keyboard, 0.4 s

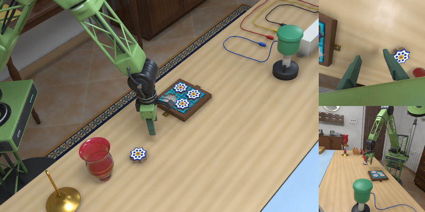R -154 1036 977, 0 100 0, -8 0 -100, 59. Base. Camera 1098, -9 69 72, 99 13 0

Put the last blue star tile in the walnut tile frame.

> a29 f6 s73 e17
